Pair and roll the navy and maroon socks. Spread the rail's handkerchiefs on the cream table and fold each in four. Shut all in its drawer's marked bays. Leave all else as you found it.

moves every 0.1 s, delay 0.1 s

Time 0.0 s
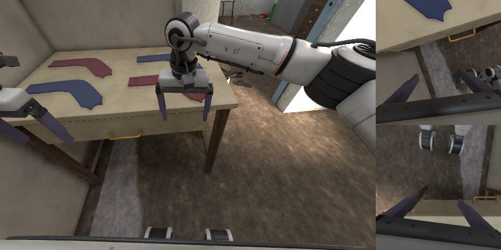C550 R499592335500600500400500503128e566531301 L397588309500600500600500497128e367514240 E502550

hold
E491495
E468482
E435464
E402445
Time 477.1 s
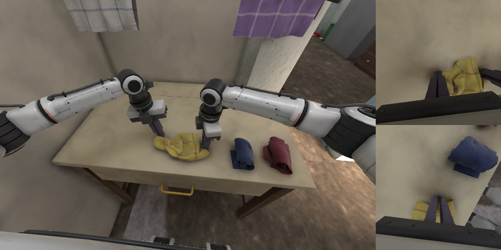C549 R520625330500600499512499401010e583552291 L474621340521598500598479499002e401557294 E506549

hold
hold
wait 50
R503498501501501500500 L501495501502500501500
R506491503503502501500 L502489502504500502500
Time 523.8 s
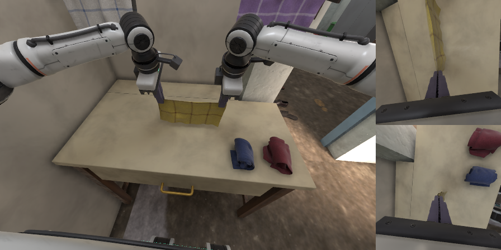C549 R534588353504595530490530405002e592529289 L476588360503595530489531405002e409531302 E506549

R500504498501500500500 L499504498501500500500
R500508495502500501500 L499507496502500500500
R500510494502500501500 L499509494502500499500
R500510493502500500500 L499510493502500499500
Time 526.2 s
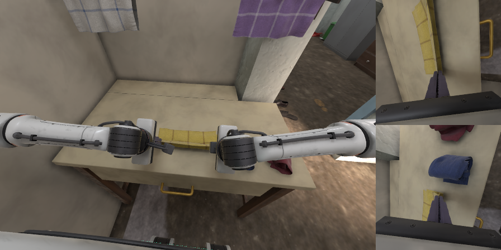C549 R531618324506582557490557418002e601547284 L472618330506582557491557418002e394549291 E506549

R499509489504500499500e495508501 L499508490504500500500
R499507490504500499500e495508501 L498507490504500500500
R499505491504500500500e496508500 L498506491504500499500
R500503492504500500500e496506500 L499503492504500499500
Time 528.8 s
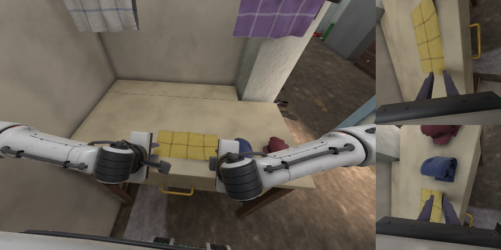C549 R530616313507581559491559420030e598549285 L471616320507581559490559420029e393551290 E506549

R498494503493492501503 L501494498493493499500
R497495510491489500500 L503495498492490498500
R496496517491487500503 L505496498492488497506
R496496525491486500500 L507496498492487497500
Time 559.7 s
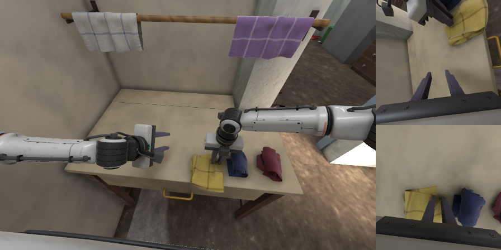C549 R532643321497600501599503489018e595545288 L481618333533572562492567426044e386554282 E506549

R502503499499500499492
hold
hold
hold
R501503499500500499495
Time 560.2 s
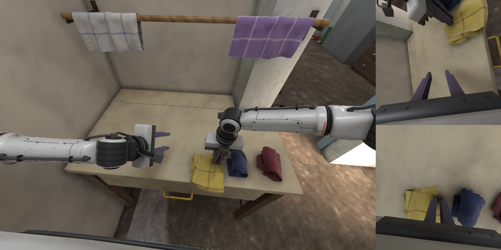C549 R532643321498600500599502489010e594545288 L481618333533572562492567426044e386554282 E506549

R501503499500500499495
hold
R501503499500500500500
hold
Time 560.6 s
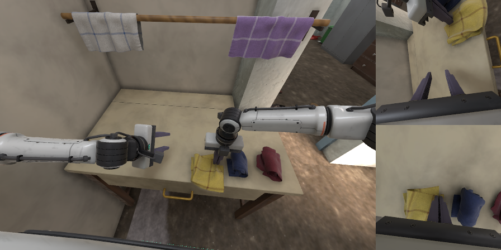C549 R533643321498600500599502489002e594545288 L481618333533572562492567426044e386554282 E506549

hold
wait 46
R500499500
R499495501
R498490502
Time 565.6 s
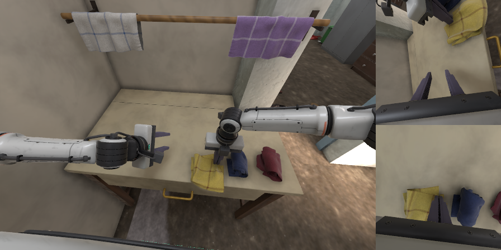C549 R533642321498600500599502489002e595545288 L481618333533572561492567426044e385554282 E506549

R498486502e499489502
R498484503 Le499497501
R498483504500501499500
R497481506500502500500
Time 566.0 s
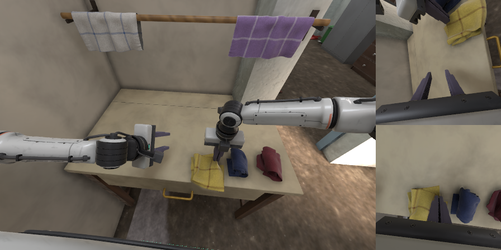C549 R532636322498600500599502489002e594541288 L481618333533572562492567426044e386553283 E506549

R497480506499505501500
R497478508499510503500
R497476509500514504500 L500500500
R497473511500516504500
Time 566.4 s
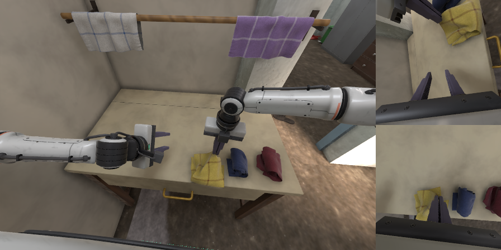C549 R530627325495600500597504477002e595537288 L481618333533572562492567426044e386553283 E506549

R496471513500517505500
R496470514500517505500
R496469514500517505500e503486498
R496468513500518505500e504484497
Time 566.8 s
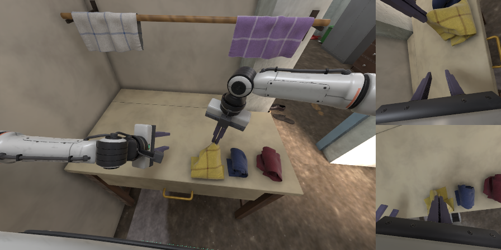C549 R529613331488599502588511453002e597533287 L481618333533572561492567426044e386553283 E506549

R496467512501518505500
R497468510502517506500
R496469509504517507500
R496469510505517507500
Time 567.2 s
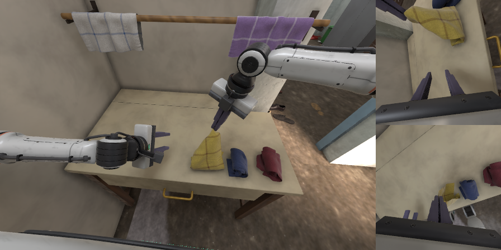C549 R527599336481598509570520432002e599527285 L481619333533572561492567426044e386553283 E506549

R496469510506516507500
R497470509506515507500e510487491
R497469508506515507500e509486491
R497469508506516507500e507486492
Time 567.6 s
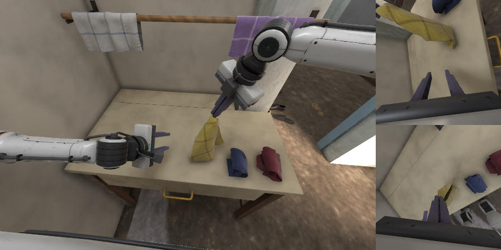C549 R526585340475594523549533419002e604522282 L481618333533572561492567426044e386553283 E506549

R497470507506515507500
R498471505506515506500
R499471504506514506500
R499471504506513505500
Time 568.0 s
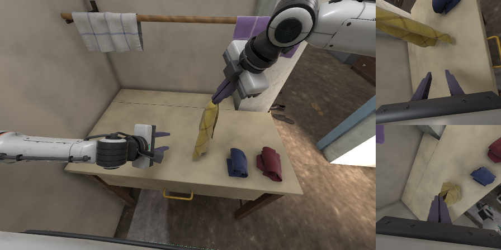C549 R524572343473588538525545414002e607516278 L480618333533572561492567426044e386553283 E506549

R499472503507512504500
R499473503508511503500e501484493
R500473502508511503500
R500475501507510503500
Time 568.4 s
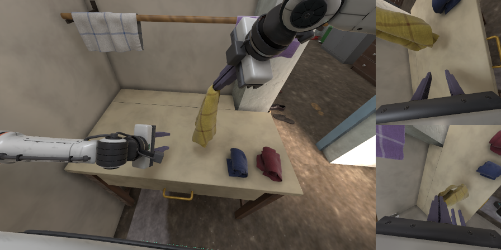C549 R524559344476582553507556417002e608510275 L481618333533572561492567426044e386553283 E506549

R500477501506509503500
R501480501505508502500
R500482501505507502500
R500490500503504501500
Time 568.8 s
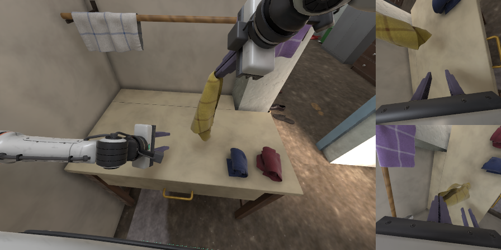C549 R524550344481575563494563423002e607506274 L481618333533572561492567426044e386553283 E506549

hold
R500500500
hold
hold
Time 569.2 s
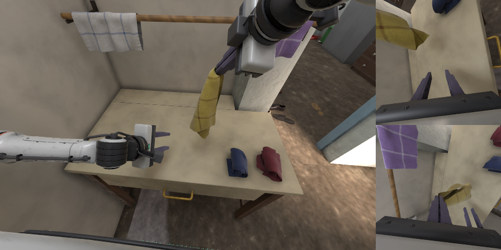C549 R524548344482574565492564424002e606504273 L481618333533572561492567426044e386553283 E506549

hold
hold
hold
hold
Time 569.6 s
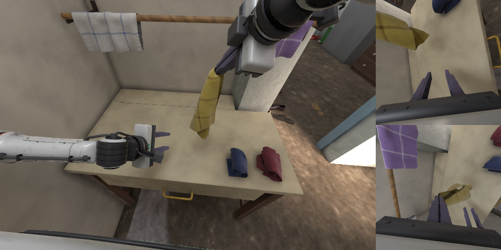C549 R524548344482574565492564424002e606504273 L481618333533572561492567426044e386553283 E506549

hold
hold
hold
hold
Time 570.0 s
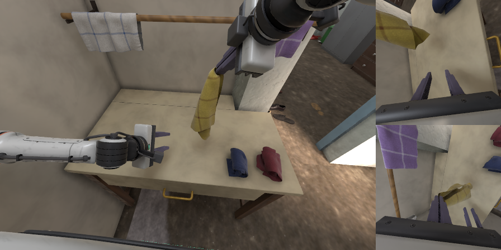C549 R524548344482574564492564424002e606504273 L481618333533572561492567426044e386553283 E506549

hold
hold
hold
hold
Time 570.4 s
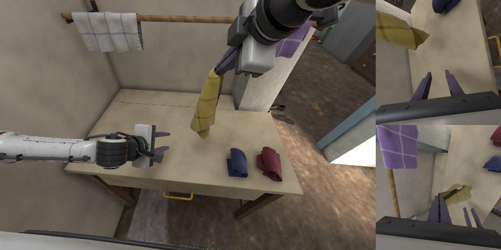C549 R524548344482574564492564424002e606504273 L481618333533572561492567426044e386553283 E506549

hold
hold
R500500500500501501500
R500499501499503503500 L502498500500499498500
R499498502498506505500 L503496500500497495500
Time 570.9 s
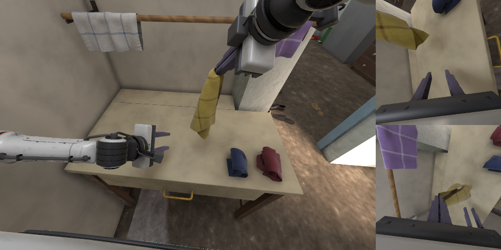C549 R524548344482574565490564424002e606504273 L481618333533572562492567426044e386553283 E506549

R498498503498507506500 L504494499500496494500
R498498503498508507500 L504493499500496493500
R498497504498510508500 L505493500501495492500
R498497504497510509500 L506493500501494492497
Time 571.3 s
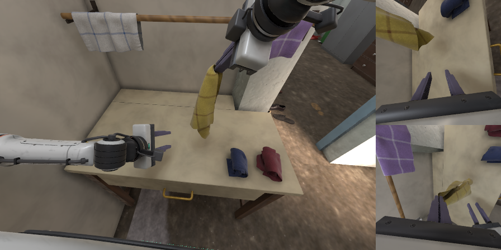C549 R524547346482574564475560424002e606505274 L482615333536568564503567426044e385554281 E506549

R498497504497511509500e496497501 L506492500500494491500
R498497504497511510500 L506492499500494491500
R497496504497512510500 L506492499501494491500
R497497504496513511500 L507491500501494490500
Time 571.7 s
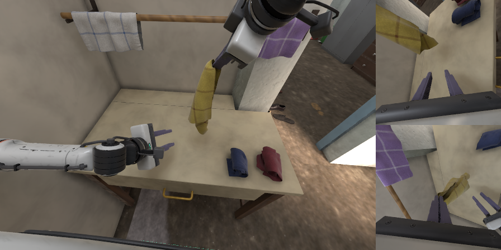C549 R523545348481575564454551427002e604504275 L485612332539563568519566427041e385557280 E506549

R497497505496513511500 L507492499501493489500
R497497505497513511500 L507491499501493489500
R497497505497513512500 L507491499500493489500
R497497505496513512500 L508492499500493489500
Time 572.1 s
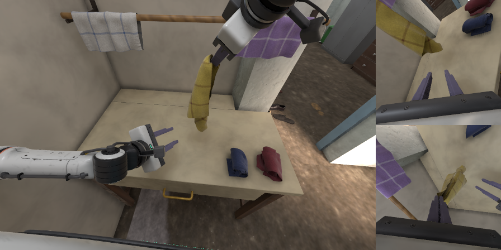C549 R521544350482575564432537436002e602504277 L488608332541555572537562431041e386561279 E506549

R496497504496514512500 L508493499500493488500e504509499
R496498504496514512500 L507493500500494487500
R497498504496514512500 L508493499499495486500
R497498505496514512500 L509493499499495485500
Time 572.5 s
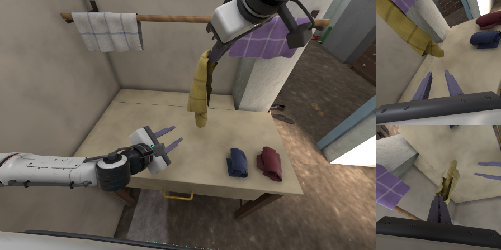C549 R520543352481576563415519451002e600505278 L492605332544548576555553435041e387566278 E506549

R497497505497514511500e495497502 L509493499499495485500
R497498504497514511500e496497501 L508493500499496485500
R497498504496513511500 L507493500499496485500
R497498504496512511500 L507494500499496485500
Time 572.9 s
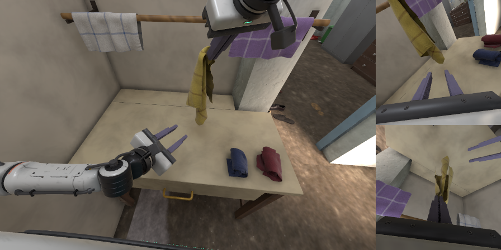C549 R519542354481576563405501470002e598504280 L495602332548539579570537439041e388571275 E506549

R497498504497512510500 L508495500499496486500
R498498503497512509500 L508495500499497487500
R498498503497511509500 L507495500499497487500
R497499503497511509500 L506495501499496488500
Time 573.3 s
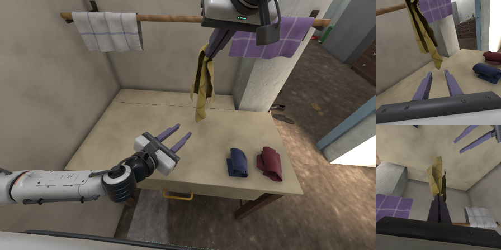C549 R517541355481576562402485489002e596505281 L499599331551530581580519443041e389576272 E506549

R497500503498510508500 L506496501499497489500e505508498
R498499502498509507500 L505496500499497490500e504506498
R498499502498508507500 L504497500499498492500e504507496
R498499502498506506500 L504498500499498493500e504507496
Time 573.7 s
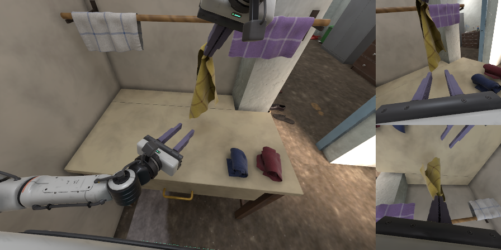C549 R516541356481576562404473504002e595505282 L501598332551523583584505446041e391580270 E506549

R499500501499503503500 L502499500e502505498
R500500500 Le500502499
R500500500500500500500 L500500500500500499500
hold
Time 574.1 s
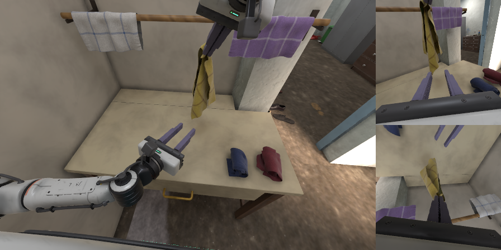C549 R516541357481576562405469509002e594505282 L502597332551521583585500448041e392582269 E506549

L500500500
hold
hold
hold
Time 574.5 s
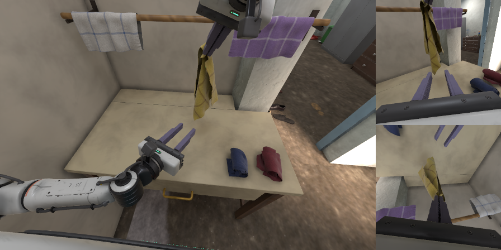C549 R516541357481576562405469509002e594505282 L502597332551521583585499448041e392582269 E506549

L501499500
hold
L500500500
hold
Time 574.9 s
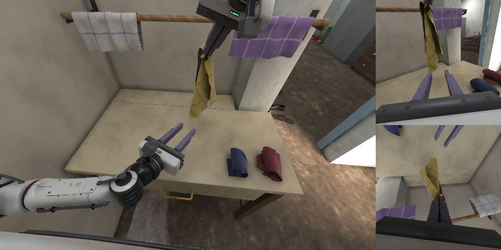C549 R516541357481576562405469509002e594505282 L502597332551521583585500448041e392582269 E506549

hold
hold
hold
hold
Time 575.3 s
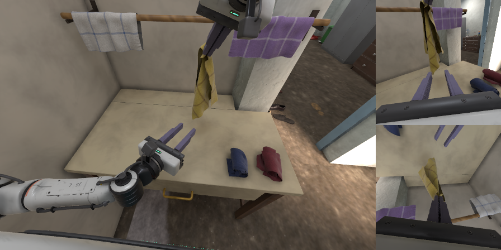C549 R516541357481576562405469509002e594505282 L502597332551521583585500448041e392582269 E506549

hold
hold
hold
hold
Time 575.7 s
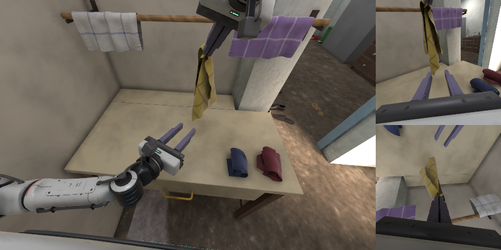C549 R516541357481576562405469509002e594505282 L502597332551521583585500448041e392582269 E506549

hold
hold
hold
hold
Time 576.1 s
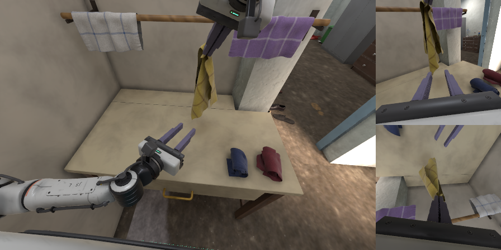C549 R516541357481576562405469509002e594505282 L502597332551521583585500448041e392582269 E506549

hold
L509494507502501500497
L518489514503503499500
L524487519503504498500
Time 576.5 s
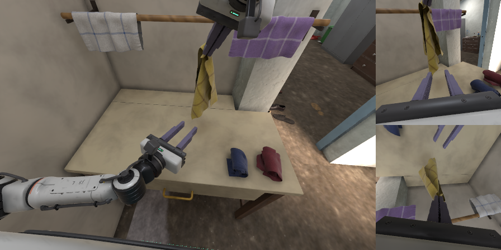C549 R516541357481576562405469509002e594505282 L505595334552519583585500447041e394583270 E506549

L526487520504504497500e517500518
L525487522504504497494
L522490522504504498500
L519493521
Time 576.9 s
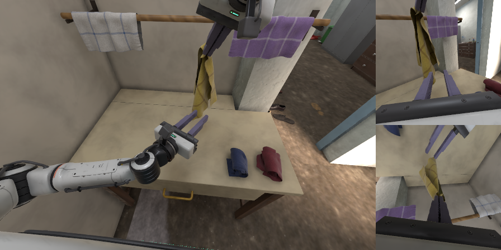C549 R516541357481576562405469509002e594505282 L514590342557513581582500442034e401583277 E506549

L515495519501501499500
L511497515
L508499511
L504499507
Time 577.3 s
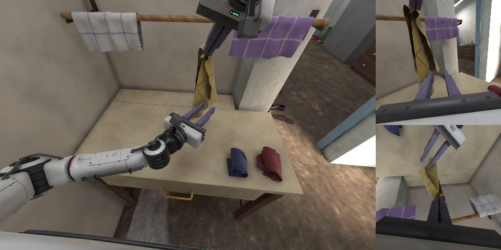C549 R516541357481576562405469509002e594505282 L522588351559510580580500440034e408583282 E506549

hold
hold
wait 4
L503501503
L506502507
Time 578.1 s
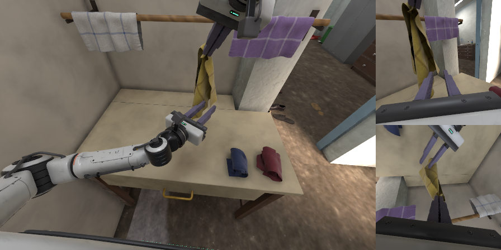C549 R516541357481576562405469509002e594505282 L522588352559510580580500440034e409583283 E506549

L508502510e509497507
L508502511
L507501510
L506502509
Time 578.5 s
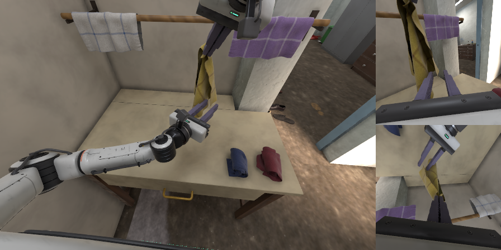C549 R516541357481576562405469509002e594506282 L526589356559510580580500440034e412583285 E506549

L504501505
hold
hold
hold
L500500500499499500466
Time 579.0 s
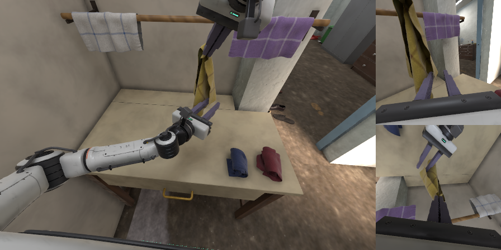C549 R516541357481576562405469509002e594506282 L527589358559510580580500440034e414583286 E506549

hold
L500500500500500500500
L500500500
hold
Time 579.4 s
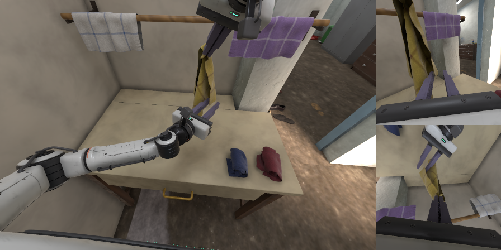C549 R516541357481576562405469509002e594506282 L527589358559511580581500441019e415583286 E506549

hold
hold
hold
hold
